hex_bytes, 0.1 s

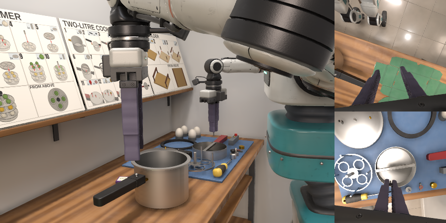R 187 276 1199, 0 100 2, 69 -2 72, 8. L -60 143 491, 0 100 0, 0 0 -100, 55. Base. Camera 412, 0 16 99, 100 3 0

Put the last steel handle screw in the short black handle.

7F26AF7C57FA809639FFF80080080080080080091F800800800
